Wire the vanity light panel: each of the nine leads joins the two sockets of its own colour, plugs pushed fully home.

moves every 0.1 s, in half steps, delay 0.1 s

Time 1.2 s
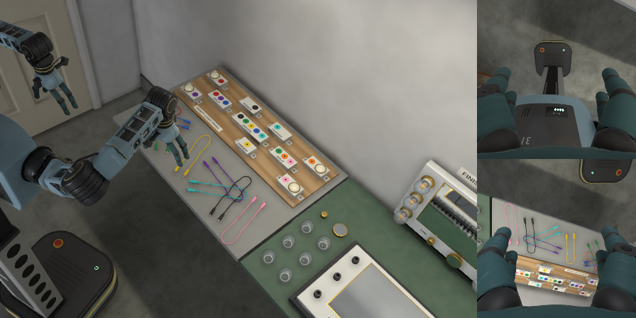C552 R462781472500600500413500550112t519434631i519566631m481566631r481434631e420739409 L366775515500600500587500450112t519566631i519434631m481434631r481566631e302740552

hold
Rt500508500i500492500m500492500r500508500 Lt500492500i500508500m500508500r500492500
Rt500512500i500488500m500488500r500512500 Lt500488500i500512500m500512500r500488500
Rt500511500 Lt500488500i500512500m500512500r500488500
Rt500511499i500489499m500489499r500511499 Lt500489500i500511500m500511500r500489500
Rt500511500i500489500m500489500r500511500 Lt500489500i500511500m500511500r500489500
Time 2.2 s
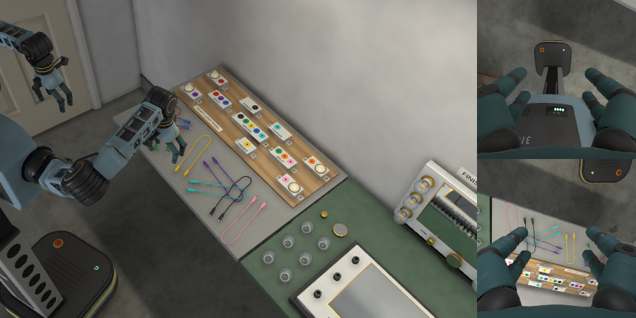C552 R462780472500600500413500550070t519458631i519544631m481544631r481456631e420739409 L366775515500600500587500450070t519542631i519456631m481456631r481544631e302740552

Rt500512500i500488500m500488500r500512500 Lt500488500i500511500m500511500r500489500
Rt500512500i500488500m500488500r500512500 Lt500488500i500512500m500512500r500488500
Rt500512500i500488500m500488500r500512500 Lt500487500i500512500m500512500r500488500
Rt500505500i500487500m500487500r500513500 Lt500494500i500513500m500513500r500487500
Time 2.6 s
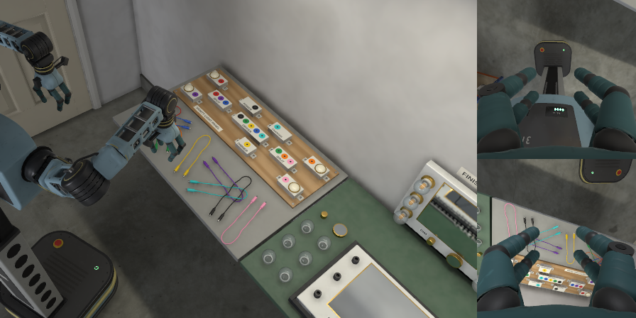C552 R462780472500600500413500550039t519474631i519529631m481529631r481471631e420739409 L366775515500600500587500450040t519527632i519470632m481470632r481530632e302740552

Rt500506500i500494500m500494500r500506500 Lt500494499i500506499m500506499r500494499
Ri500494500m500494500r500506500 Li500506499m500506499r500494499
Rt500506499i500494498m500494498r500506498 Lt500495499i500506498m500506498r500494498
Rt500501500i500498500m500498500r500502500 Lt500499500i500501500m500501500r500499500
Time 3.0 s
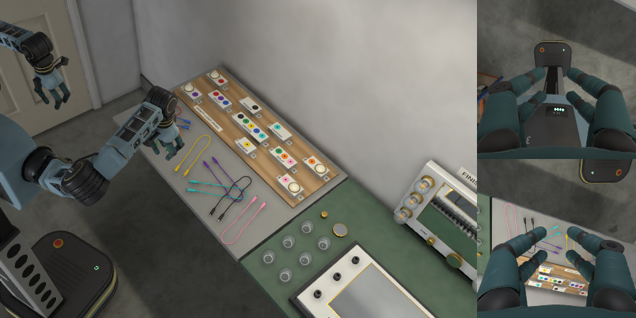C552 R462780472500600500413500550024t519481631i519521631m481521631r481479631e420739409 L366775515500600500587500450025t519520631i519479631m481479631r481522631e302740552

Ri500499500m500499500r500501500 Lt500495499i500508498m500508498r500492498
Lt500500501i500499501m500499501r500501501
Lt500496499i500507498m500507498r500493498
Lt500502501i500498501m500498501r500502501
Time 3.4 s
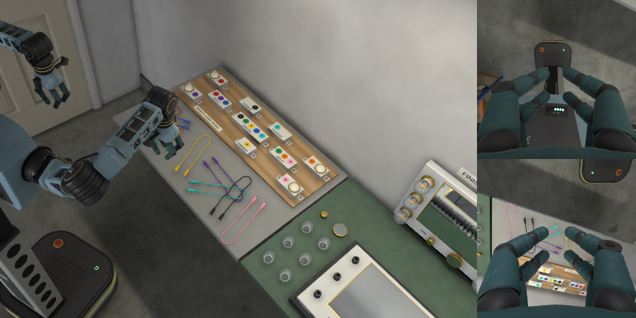C552 R462780472500600500413500550020t519482631i519518631m481518631r481482631e420739409 L366775515500600500587500450017t519517631i519484630m481484630r481516630e302740552

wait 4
R494496498 L494498498
hold
hold
L494500498
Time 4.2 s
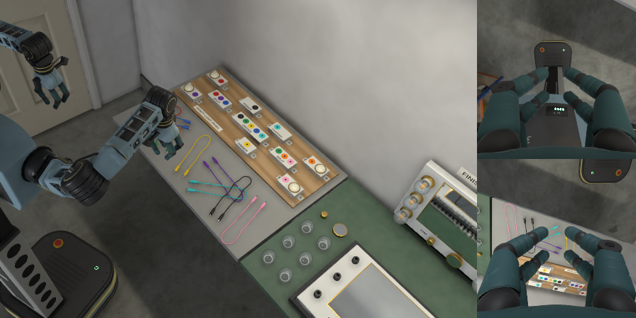C552 R462780472500600500413500550020t519482631i519518631m481518631r481482631e420739409 L366775515500600500587500450019t519518631i519482631m481482631r481518631e302740552

R496498500
hold
hold
B501501497
R496498498 B505503490
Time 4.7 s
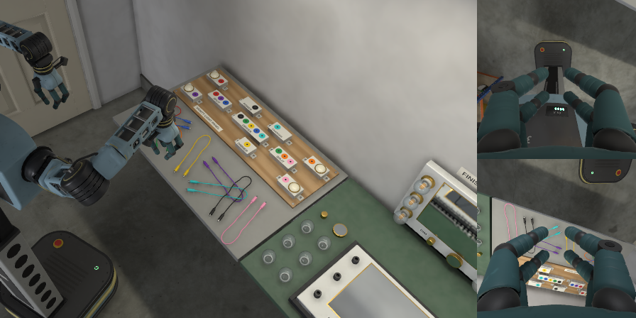C552 R462780472500600500413500550020t519482631i519518631m481518631r481482631e420739409 L366775515500600500587500450019t519518631i519482631m481482631r481518631e302740552

B510506481
B514509472
B518511464
B523513455
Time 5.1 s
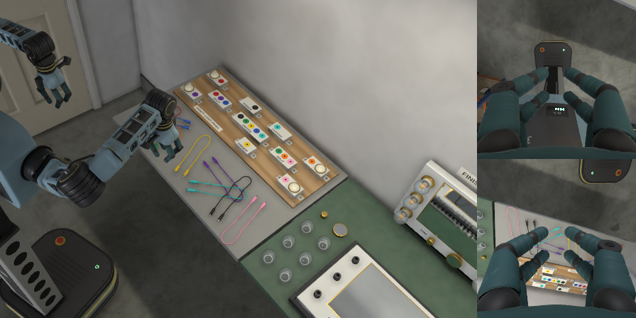C552 R462780468500600500417500555020t519482631i519518631m481518631r481482631e415739408 L369775517500600500583500444019t519518631i519482631m481482631r481518631e309740560

B527515447
B530517440
B533519435
B536520429
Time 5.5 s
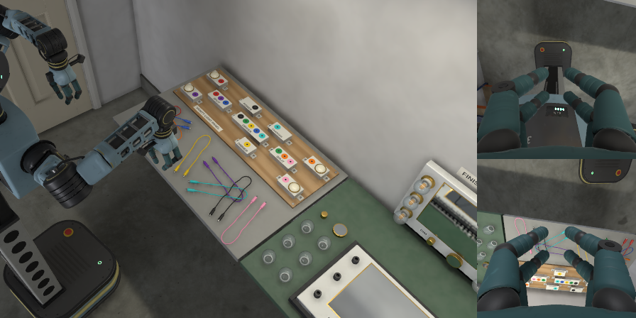C552 R462780460500600500425500566020t519482631i519518631m481518631r481482631e409739407 L377775522500600500575500434019t519518631i519482631m481482631r481518631e322740571

B539521425
B541522421
B542523418
B542523416
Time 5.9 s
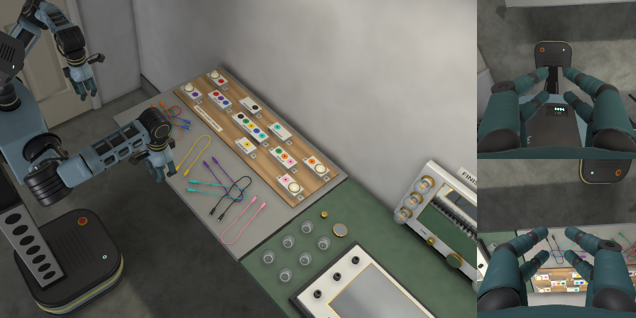C552 R460780448500600500442500581020t519482631i519518631m481518631r481482631e396739408 L390775527500600500558500419019t519518631i519482631m481482631r481518631e347740587

B543523416
B543522417
B542522418
B540522421
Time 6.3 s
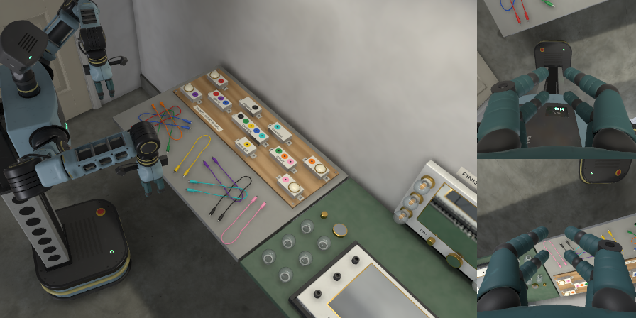C552 R454780433500600500466500594020t519482631i519518631m481518631r481482631e380739413 L409775528500600500534500406019t519518631i519482631m481482631r481518631e388740598

B539522424
B536520429
B533518434
B530517441
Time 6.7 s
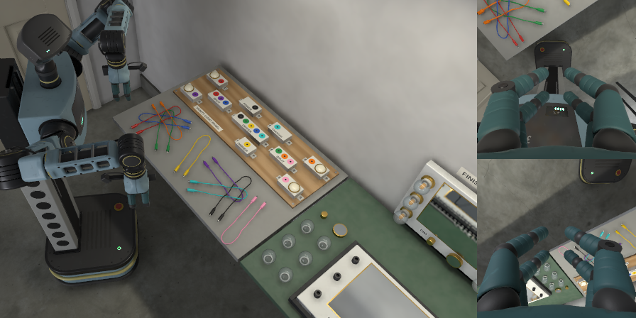C552 R447780425500600500485500599020t519482631i519518631m481518631r481482631e372739418 L421775527500600500515500401019t519518631i519482631m481482631r481518631e411740599

B527516447
B523513454
B519511463
B514509472
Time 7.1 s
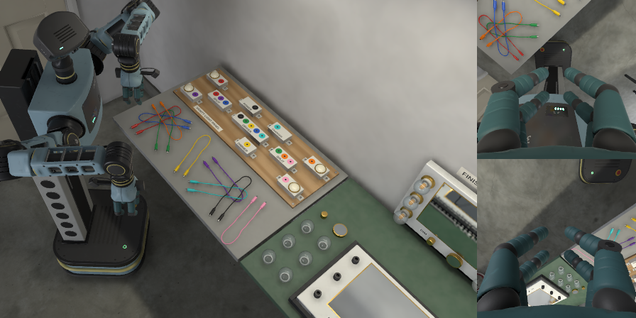C552 R440780418500600500501500600020t519482631i519518631m481518631r481482631e365739424 L431775523500600500499500400019t519518631i519482631m481482631r481518631e432740597

B510506480
B505503489
hold
hold
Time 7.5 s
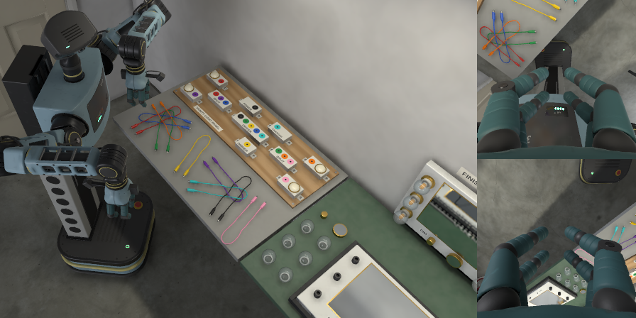C552 R437780416500600500508500600020t519482631i519518631m481518631r481482631e362739427 L435775521500600500492500400019t519518631i519482631m481482631r481518631e441740595

hold
hold
hold
hold
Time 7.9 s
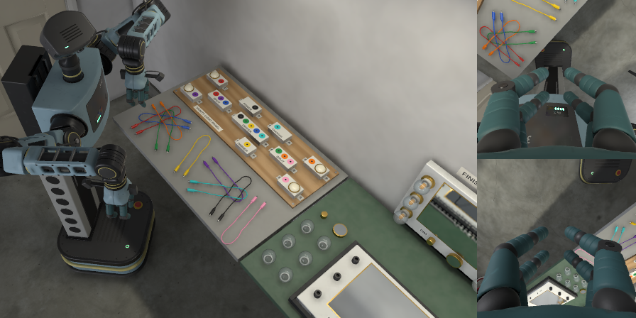C552 R437780416500600500508500600020t519482631i519518631m481518631r481482631e363739427 L435775521500600500492500400019t519518631i519482631m481482631r481518631e441740595

hold
hold
hold
L496500502498500502500
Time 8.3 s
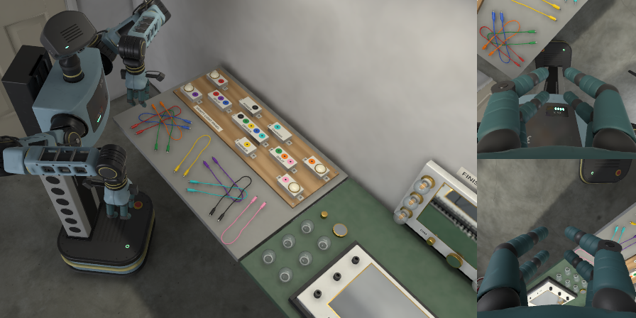C552 R437780416500600500508500600020t519482631i519518631m481518631r481482631e363739427 L435775521500600500492500400019t519518631i519482631m481482631r481518631e441740595

L488502498494502510500
L478506494488506520500
L464506488480508532500
L450504485471510544500
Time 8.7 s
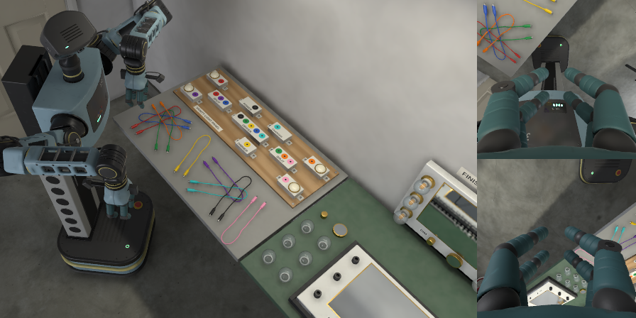C552 R437780416500600500508500600020t519482631i519518631m481518631r481482631e363739427 L433776520493600496491496401019t519518631i519482631m481482631r481518631e442741596

L438494481463510556500e534554530
L430480481455510569500e536568536
L428460481449508581500e536580542
L432436487443502593500e537598548
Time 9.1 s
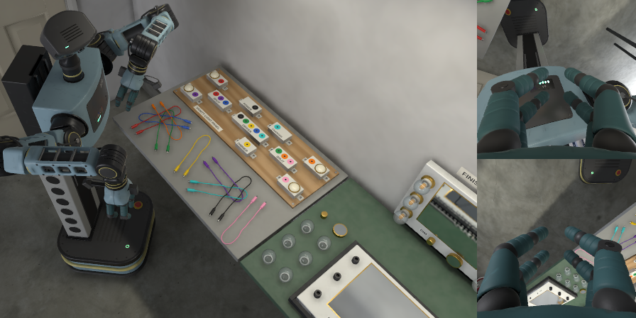C552 R437780416500600500508500600020t519482631i519518631m481518631r481482631e363739427 L420773515454585473492466406019t519518631i519482631m481482631r481518631e449753602

L446410493437496603500e533614554
L472386504435486611500e525628560
L510370516435478619500e511636568
L554364531439468627500
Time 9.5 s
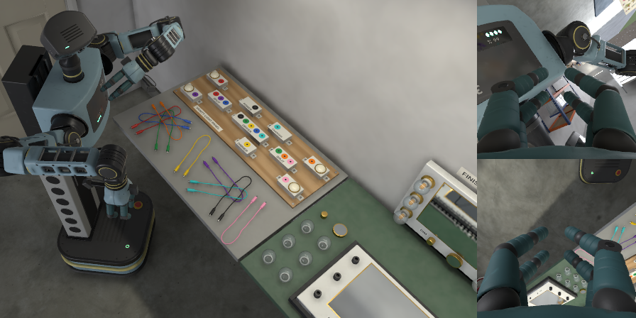C552 R437780416500600500508500600020t519482631i519518631m481518631r481482631e363739427 L412758514422538450521441422019t519518631i519482631m481482631r481518631e453767609

L605374545448458633500
L651402556458450636500e459650574
L691446564470444640500e439640579
L715504570484442644500e419628581
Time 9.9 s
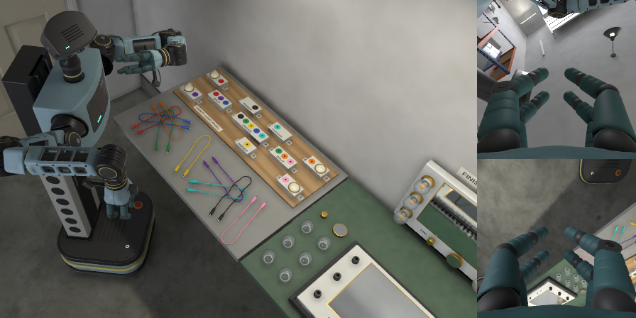C552 R437780416500600500508500600020t519482631i519518631m481518631r481482631e363739427 L431735521439462431578460452019t519518631i519482631m481482631r481518631e450792621

L723568569500442644500e403616581
L707636568516446644500e389598577
L675698562532454644500e379576577
L623746555544466644500e377556569
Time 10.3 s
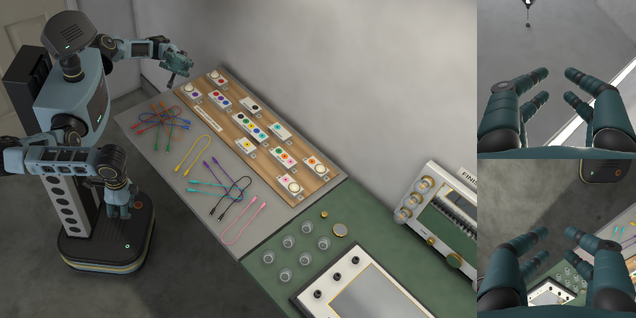C552 R437780416500600500508500600020t519482631i519518631m481518631r481482631e362739427 L474752533519443420587547488019t519518631i519482631m481482631r481518631e430814639

L564746537544486642500e393548547
L514710526532506640500e414550519
L484684540520516644500e420544511
L461672566516516648500e414526519
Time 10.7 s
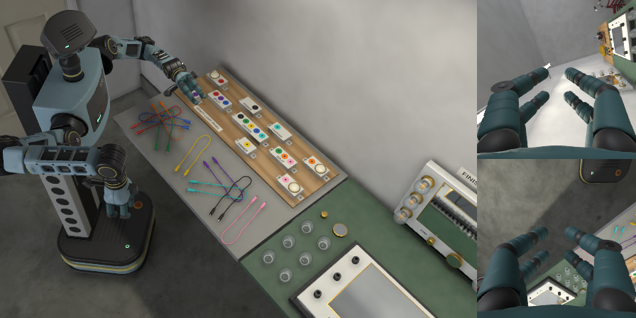C552 R437780416500600500508500600020t519482631i519518631m481518631r481482631e363739427 L482791539549493413523597505019t519518631i519482631m481482631r481518631e413822645

L435664589516514648500e408504531
L405642595516516640500e410486535
L381610591515518630500e420476535
L367578584515522618500e430468533
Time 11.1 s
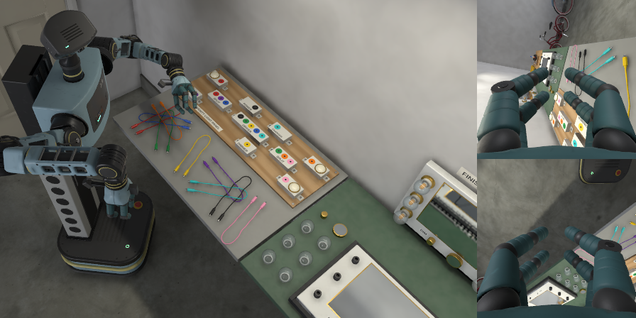C552 R437780416500600500508500600020t519482631i519518631m481518631r481482631e363739427 L468818555528535410444582514019t519518631i519482631m481482631r481518631e397822651

L361548574515524606500
L365524566515526592500
L373506559515528582500e464458524
L385492555513528570500e474458520
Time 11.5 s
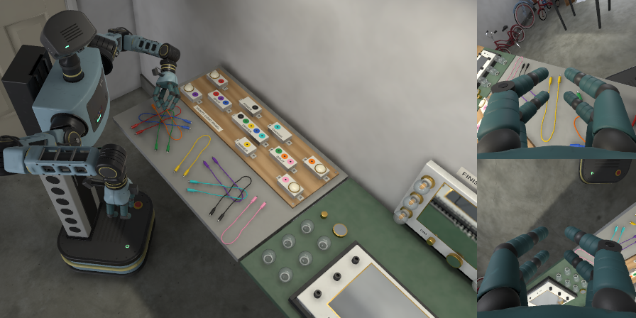C552 R437780416500600500508500600020t519482631i519518631m481518631r481482631e363739427 L447824565495547412414542528019t519518631i519482631m481482631r481518631e389818654

L401484549511526558500e478460518
L418480541509522548500e486466514
L436480533506518536500e490472512
L454484525504514526500e494476510
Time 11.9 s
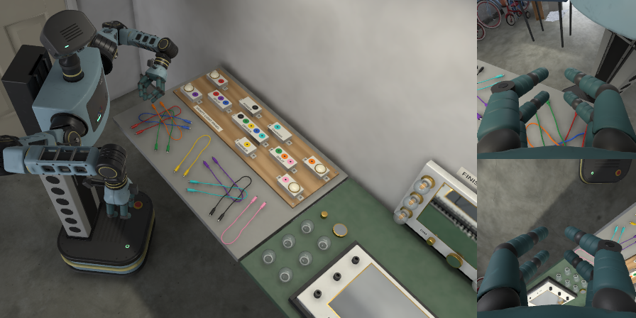C552 R437780416500600500508500600020t519482631i519518631m481518631r481482631e363739427 L429822573467545417410509542019t519518631i519482631m481482631r481518631e383812657

L472490516502510516500e500486506
L486494508
hold
hold
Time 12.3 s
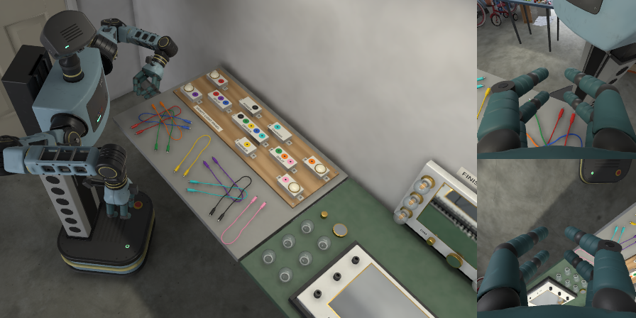C552 R437780416500600500508500600020t519482631i519518631m481518631r481482631e363739427 L424820576458543420412500547019t519518631i519482631m481482631r481518631e382809658

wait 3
L500500498
hold
hold
L498500500
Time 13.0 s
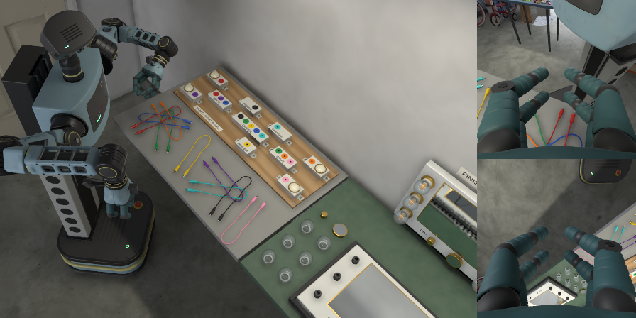C552 R437780416500600500508500600020t519482631i519518631m481518631r481482631e363739427 L424820576458543420412500547019t519518631i519482631m481482631r481518631e383809658

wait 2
L498512500500504502500
L500526500498508502500
L500548502496514504500
L502566502492520504500
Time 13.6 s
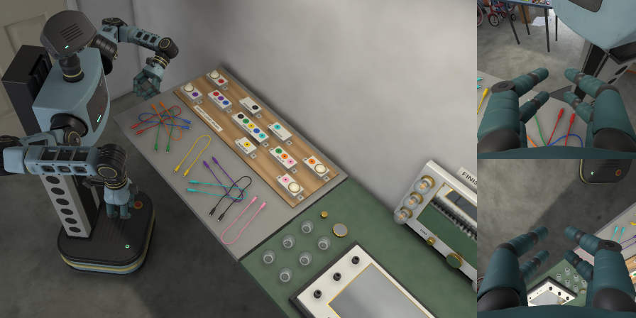C552 R437780416500600500508500600020t519482631i519518631m481518631r481482631e363739427 L424822576456542421413500549019t519518631i519482631m481482631r481518631e384808658

L500580502492522506500
L502586502492524506500
L502588504492524506500
L500588504492524506500
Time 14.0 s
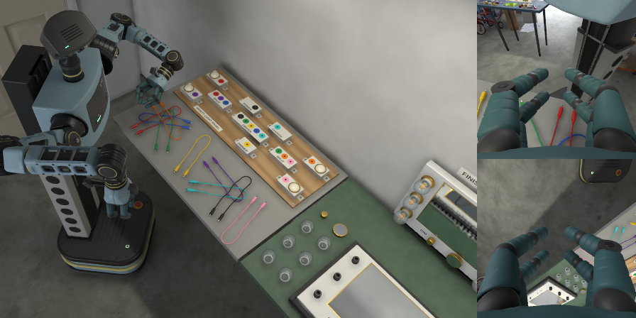C552 R437780416500600500508500600020t519482631i519518631m481518631r481482631e363739427 L425834576445536425419500559019t519518631i519482631m481482631r481518631e392804660

L498588500494524506500
L498586498494526506500
L500580498496524506500
L500570498496520506500
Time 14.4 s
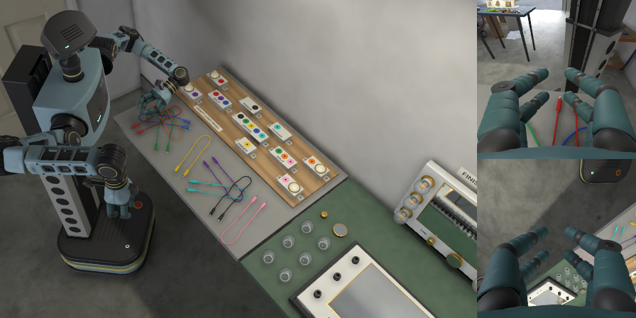C552 R437780416500600500508500600020t519482631i519518631m481518631r481482631e363739427 L425849576433530432429500570019t519518631i519482631m481482631r481518631e398818653

L498552500498516504500
L498534500498510502500
L498518500
hold
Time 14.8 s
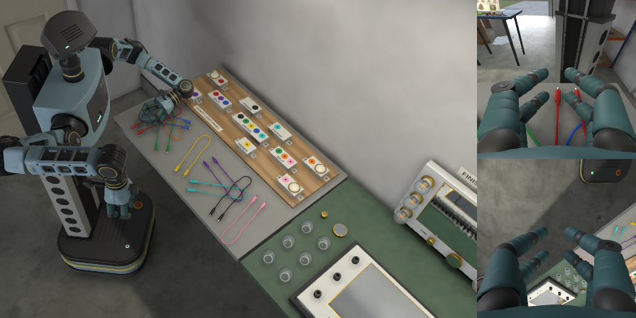C552 R437780416500600500508500600020t519482631i519518631m481518631r481482631e363739427 L425859576425526439437499577019t519518631i519482631m481482631r481518631e401827646

hold
hold
L492506498500502498500t500501500i500499500m500499500r500501500
L486516494
L478528488500502500500
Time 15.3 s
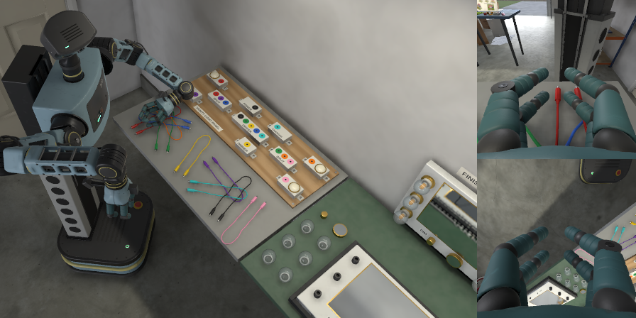C552 R437780416500600500508500600020t519482631i519518631m481518631r481482631e363739427 L424861576424526440438500578020t519518631i519482631m481482631r481518631e401828645

L474536484500502500500
L474542486500504500500
L478540488
L486534492
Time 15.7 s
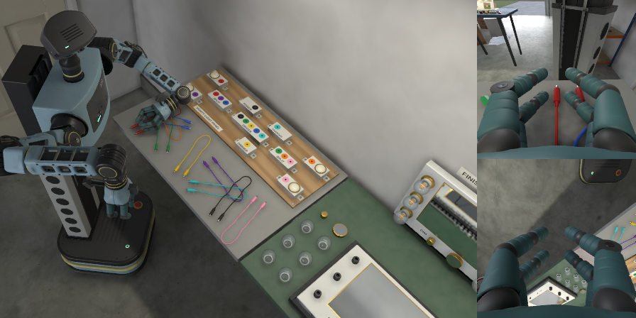C552 R437780416500600500508500600020t519482631i519518631m481518631r481482631e363739427 L421866574424526441439500579021t519519631i519481631m481481631r481519631e400830644

L492524496
hold
hold
hold
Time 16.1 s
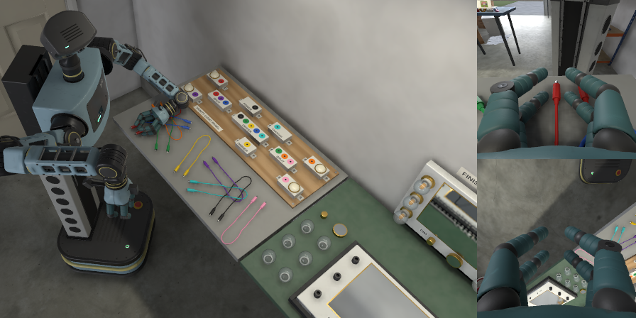C552 R437780416500600500508500600020t519482631i519518631m481518631r481482631e363739427 L419871573423526441439500579021t519519631i519481631m481481631r481519631e400831642

L498500500
L498498500
hold
hold
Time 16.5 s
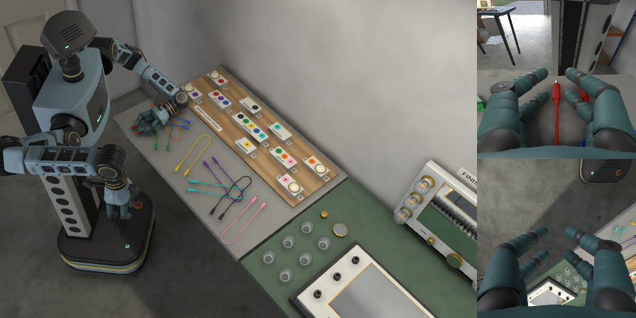C552 R437780416500600500508500600020t519482631i519518631m481518631r481482631e363739427 L419871573423526441439500579021t519519631i519481631m481481631r481519631e400831643

hold
Lm500499500r500486497
Lm500514497r500483494
Lm500518493r500483494
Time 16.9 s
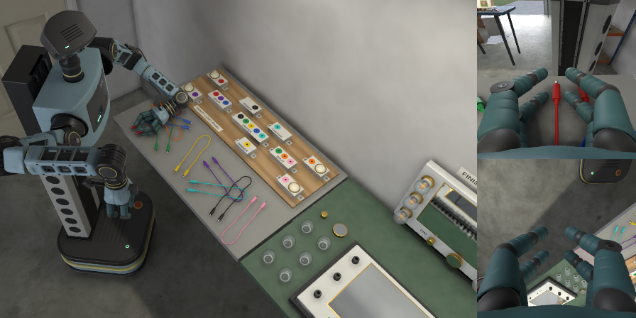C552 R437780416500600500508500600020t519482631i519518631m481518631r481482631e363739427 L419871573423526441439500579021t519519631i519481631m481481631r481517631e400831643

Lm500517493r500486494
Lm500517492r500484491
L498500502m500517492
hold
